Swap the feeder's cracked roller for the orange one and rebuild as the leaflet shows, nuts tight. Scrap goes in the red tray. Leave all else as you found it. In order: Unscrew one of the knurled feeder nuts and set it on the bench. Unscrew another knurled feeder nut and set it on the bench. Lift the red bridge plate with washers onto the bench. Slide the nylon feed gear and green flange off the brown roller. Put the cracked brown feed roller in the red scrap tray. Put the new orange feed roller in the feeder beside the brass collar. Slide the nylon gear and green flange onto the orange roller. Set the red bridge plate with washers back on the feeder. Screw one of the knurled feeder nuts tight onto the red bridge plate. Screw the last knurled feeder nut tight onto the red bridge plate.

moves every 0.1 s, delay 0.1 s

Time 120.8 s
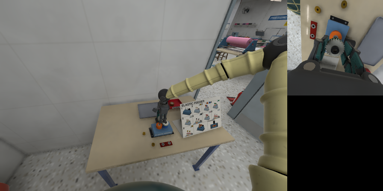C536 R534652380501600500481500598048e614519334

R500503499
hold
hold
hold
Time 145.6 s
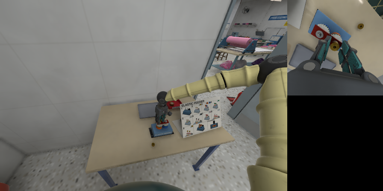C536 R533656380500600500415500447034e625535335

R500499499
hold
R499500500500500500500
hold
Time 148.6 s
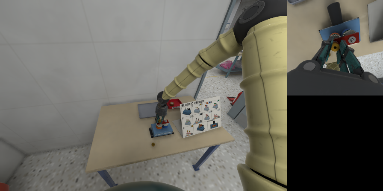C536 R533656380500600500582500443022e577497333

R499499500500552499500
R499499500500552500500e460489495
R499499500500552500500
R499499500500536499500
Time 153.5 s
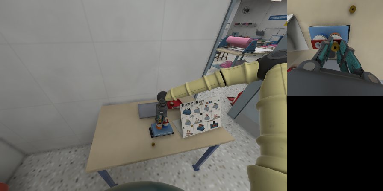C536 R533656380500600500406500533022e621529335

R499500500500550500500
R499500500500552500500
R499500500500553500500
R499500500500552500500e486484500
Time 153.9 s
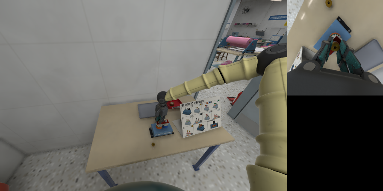C536 R533656380500600500457500590022e616524335

R499500500501552500500
R499500500501553500500
R499500500500552500500
R499500500500552500500e478481500
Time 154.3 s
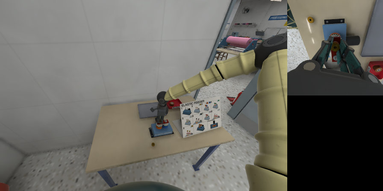C536 R533656380500600500535500594022e609517335

R499500500501552500500
R499500500501553500500
R499500500500553500500e472480499
R499500500500552500500
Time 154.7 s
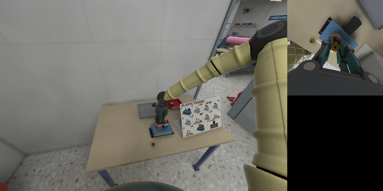C536 R533656380499600500592500539022e598508335

R499500500500552499500
R499500500500553499500e463480498
R499500500500553500500
R499500500500552500500e459482496
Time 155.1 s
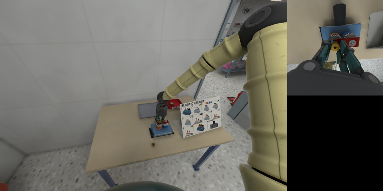C536 R533656380499600500592501461022e584500334

R499500500500552499500
R499500500500552499500
R499500500500552499500
R499500500500552499500
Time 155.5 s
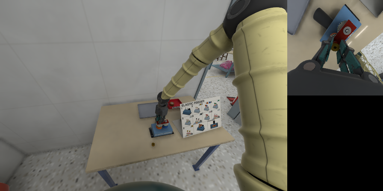C536 R533656380499600500536500407022e567494332

R499500500500537499500
R499500500500515499512
hold
hold
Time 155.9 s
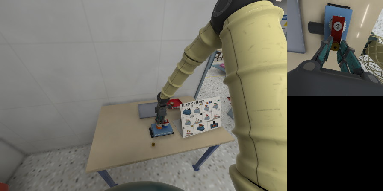C536 R533656380500600500503500400034e560492331

hold
R499499500500498500500
R499500500500483500500
R500500500500463500500e524505503
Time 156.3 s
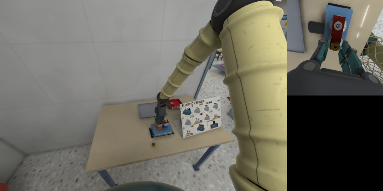C536 R533656380500600500514500401034e563493332

R501500500500451500500
R501500500500447500500
R500500499500448500500e539514504
R499500500500448500500e538515504
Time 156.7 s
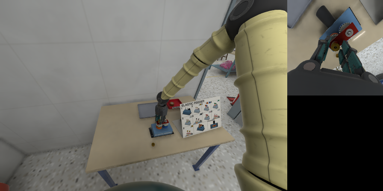C536 R533656380500600500579500439034e578497333

R499500500500448500500
R500500500499448500500e537519503
R501500500499448500500
R500500500500448500500
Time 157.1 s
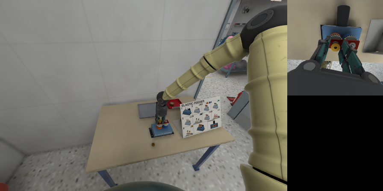C536 R533656380501600500599499515034e594506335

R499500499500448501500e529520502
R499500499500448500500
R499500500500448500500
R499500500500448500500
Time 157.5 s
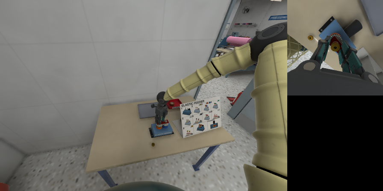C536 R533656380500600501558499582034e606515335

R500501500500447500500
R500500500499448500500
R500500500499448500500
R500500500500447500500
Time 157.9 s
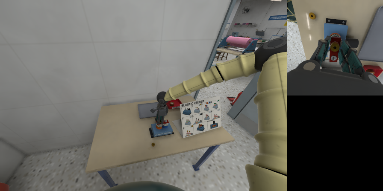C536 R533656380500600500481500598034e615523335

R500500499500447500500e510512500
R499500499500448500500
R499500500500449500500
R500500500500450500500
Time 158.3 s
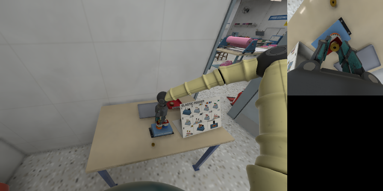C536 R533656380500600500416500555034e620528335

R500500500500450500500
R500500499500450500500
R499500500500450500500
R499500500500450499500
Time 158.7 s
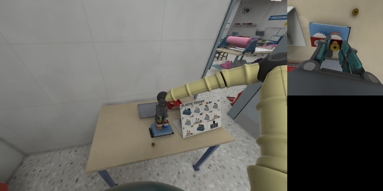C536 R533656380500600500402500481034e624533335

R499500500500460499500
R500500500500480500500
R500500500500495500478
hold
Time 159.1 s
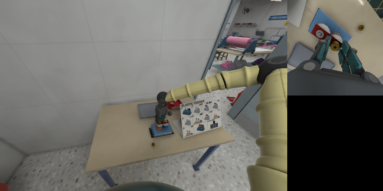C536 R533656380500600500415500447029e625535335

R499499500500500500500
R499499500
hold
hold
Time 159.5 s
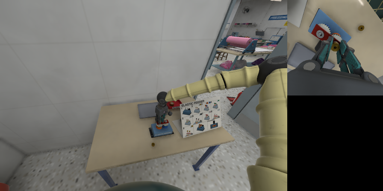C536 R533656380500600500415500447022e625535335

R499499500500521500500
R499499500500543500500
R499499500500550500500
R499499500501550500500
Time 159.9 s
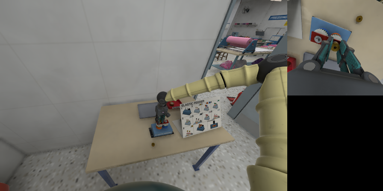C536 R533656380500600500400500495022e623533335

R499499500501550500500
R499499500500550500500
R499499500500550500500
R499500500500550500500e489486500
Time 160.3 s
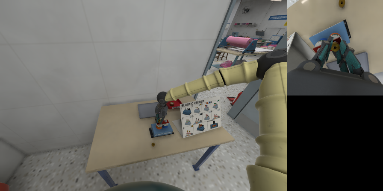C536 R533656380500600500425500566022e619528335

R499500500501550500500
R499500500501551500500
R499500500500553500500
R499500500500553500500e484483500
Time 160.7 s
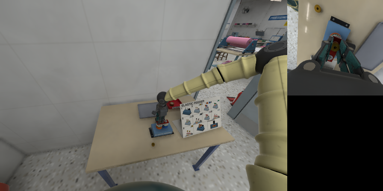C536 R533656380500600500494500600022e614522336

R499500500501552500500
R499500500501552500500
R499500500500553500500e479482499
R499500500500553500500
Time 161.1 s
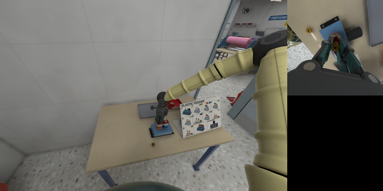C536 R533656380500600500568500574022e606514335

R499500500501552500500
R499500500500552500500e471479498
R499500500500553500500
R499500500500552499500
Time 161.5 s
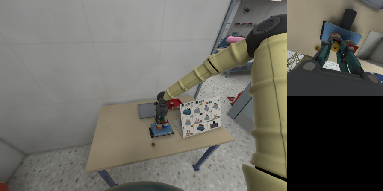C536 R533656380499600500600501502022e594505335

R499500500500552499500
R499500500500553499500
R499500500500552499500e457481497
R499500500500552499500
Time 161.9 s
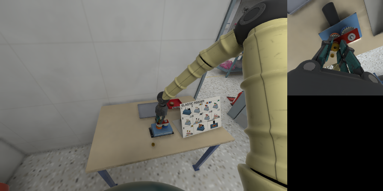C536 R533656380499600500571501429022e578498333

R499499500500552499500
R499499500500552499500
R499499500500539499500
R499499500500517499512
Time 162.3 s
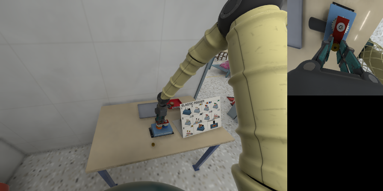C536 R533657380499600500506500400022e564493332

hold
hold
hold
hold
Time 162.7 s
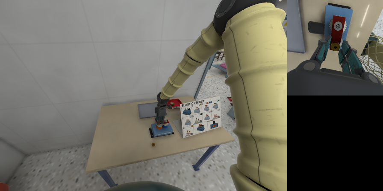C536 R533656380500600500503500400034e563493332

R499500500500486500500
R499500499500464500500
R501500499500451500500e533510504
R501501500500448500500
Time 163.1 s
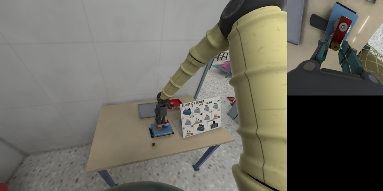C536 R533656380500600500547500412034e571495333

R499500500500448500500
R499500500500448500500e539517503
R500500500500448500500
R500500500500448500500e536520503
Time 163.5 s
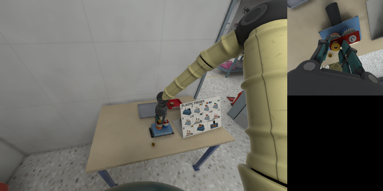C536 R533656380500600501596500473034e589503334

R500500500500448500500
R500501499499448500500e531521503
R500500500499448500500
R500500500500447500500
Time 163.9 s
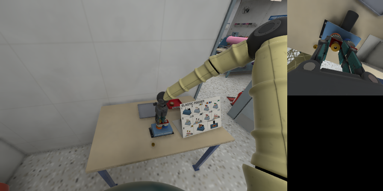C536 R533657380500600500586500551034e602512335

R500500500500448500500
R499500499500448500500
R499500500500448500500e517516500
R499500499500448500500
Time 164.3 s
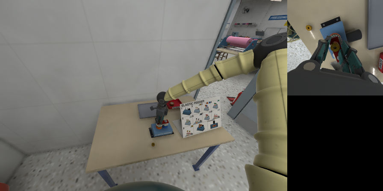C536 R533656380500600501523499597034e612520336

R500500500500447500500
R500500500499447500500
R500500500499448500500
R499500500500449500500
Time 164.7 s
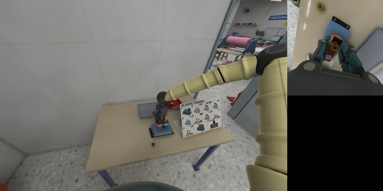C536 R533656380500600500446500584034e618527335

R499500499500450500500
R499499499500451500500
R500500500500450500500
R500500500500450500500
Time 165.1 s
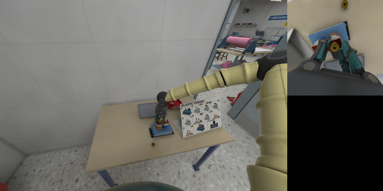C536 R533656380500600500403500523034e623532335

R500500500500450500500
R499500499500450500500
R500500500500457500500
R500500500500476499500
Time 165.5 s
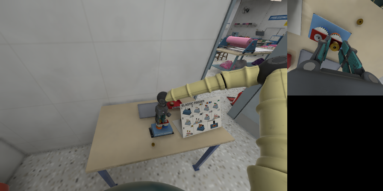C536 R533656380500600500412500453034e626536335

R499500500500493500478
R499500500500499500500
hold
hold
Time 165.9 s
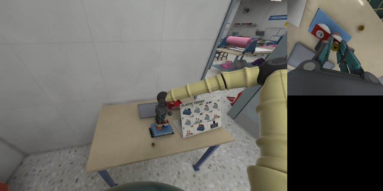C536 R533656380500600500415500447022e625536335

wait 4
R498499499
hold
hold
R498499499500522500500
R499499499500543500500
R499499499500550500500
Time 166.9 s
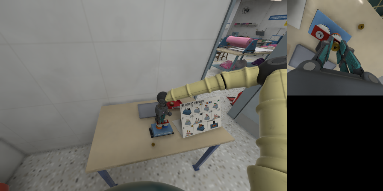C536 R533656380500600500406500467021e624535335

R499499499500552500500e491487500
R498500499501552500500
R498500499501551500500
R498500499500551501500
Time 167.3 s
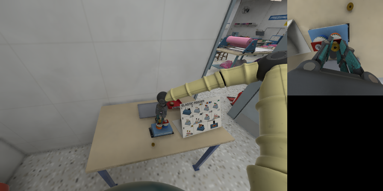C536 R533656380500600501410500543021e620529336

R498500499500552501500
R498500499500552500500
R498500499500551500500
R498500499500551501500e487485500
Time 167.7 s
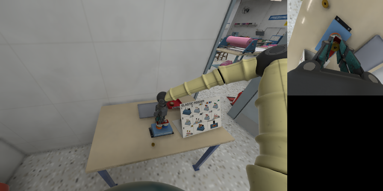C536 R533656380501600500466500594021e616524336

R498500499500552501500
R498500499501552500500
R498500499500553500500
R498500499500554500500
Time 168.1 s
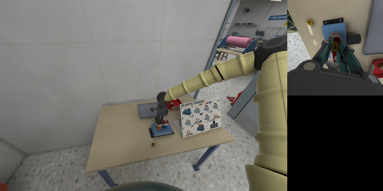C536 R533657380500600500543500591021e609518336

R498500499500554500500e476480499
R498500499500554500500
R498500499500554500500
R498500499500552500500
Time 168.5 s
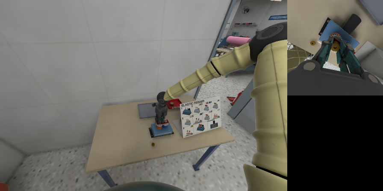C536 R533657380500600500595500530021e599509335

R498500499500549500500e468479498
R498500499500545500500
R498500499500539499500
R498500499500532500500
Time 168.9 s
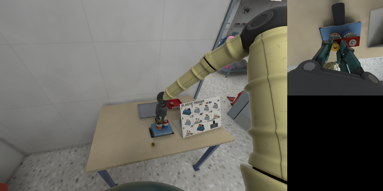C536 R533657380500600500592500461021e587502334

R499499499500525500500
R499499499500517500500
R498499499500509500500
hold
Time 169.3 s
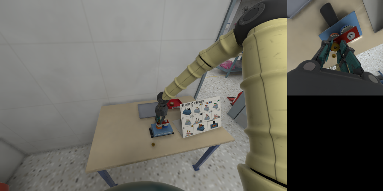C536 R533657380500600500577500436023e582499334

R498499500500503500500
hold
R499499500500500500500
hold
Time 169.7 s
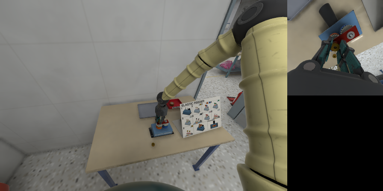C536 R533657380500600500577500436023e582499334

hold
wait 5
R500500500500500500510
hold
hold
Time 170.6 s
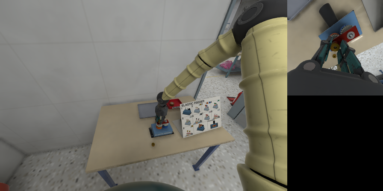C536 R533657380500600500577500436033e582499334

hold
R499498499
R499492499500503500500
R499486499500501500509
R497488494500492500500
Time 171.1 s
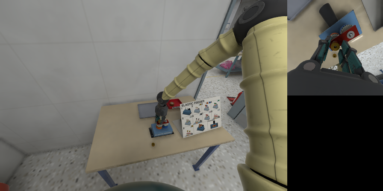C536 R533654380500600500575500434033e583498332

R494494487500482500500
R490505478500468500500
R486515470500456500500
R484523463499451500500
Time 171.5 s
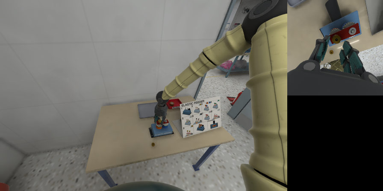C536 R530654373500600501594500466042e586499332

R483528460499450500500e489515515
R483534461500450500500
R483537464500450500500
R487536472499451500500
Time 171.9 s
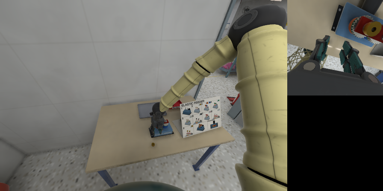C536 R522668356501600501591499542042e577507341

R492534481499453501500e481525520
R496527489500463501500e484520515
R498518495500476500500
R499508498500488500500
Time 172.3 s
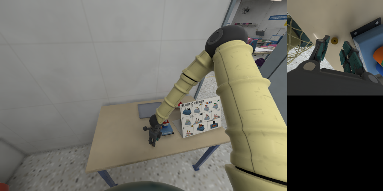C536 R519681348500600500549500587042e570516347

R500502500
hold
hold
hold
